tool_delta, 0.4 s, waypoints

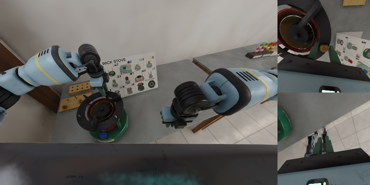R 143 417 159, -1 100 2, 100 1 5, 12. L -191 393 338, 0 100 0, -7 0 100, 35. Base. Camera 620, 0 77 64, 100 0 0

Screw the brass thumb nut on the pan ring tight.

R500500500 L500501501500500508484
